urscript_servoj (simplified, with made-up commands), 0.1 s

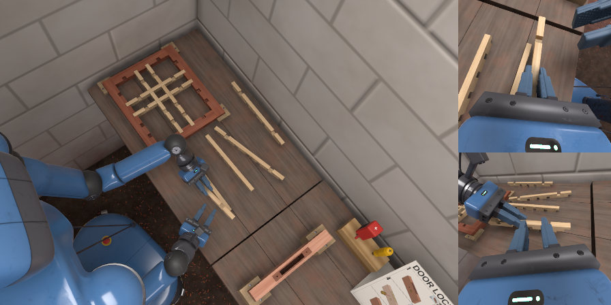R joints 6 -34 135 32 -37 146, 425 -179 146, 90 23 -37, 25 -97 0, 28. L joints -22 16 92 42 -89 116, 488 -113 91, -3 -71 -71, -100 4 -1, 15. Torso joints 613. Base. Camera 200 -331 1482, 30 17 -94, 68 -73 9
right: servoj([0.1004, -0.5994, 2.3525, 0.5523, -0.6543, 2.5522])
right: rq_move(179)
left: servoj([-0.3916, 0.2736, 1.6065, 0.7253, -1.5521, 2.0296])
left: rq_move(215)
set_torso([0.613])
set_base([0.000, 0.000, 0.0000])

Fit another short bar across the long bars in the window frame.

left: rq_move(255)
set_base([0.011, -0.019, 0.1096])
